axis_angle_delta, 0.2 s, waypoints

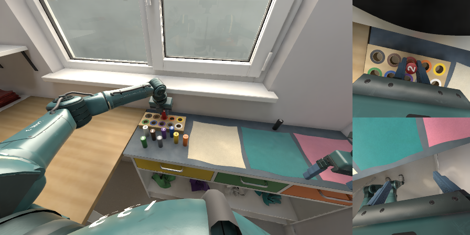R 400 -413 878, 0 0 -100, 0 -100 0, 110. L 622 231 843, 33 3 -94, 9 -100 0, 25. Base. Head 15 42. Camera 110 22 1300, 72 19 -67, 26 -97 0

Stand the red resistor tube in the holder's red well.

right position: 0.0 0.0 0.0
left position: 0.0 0.0 -0.8; rotation: -0.91 0.32 0.26 0.3; gripper: 2.0
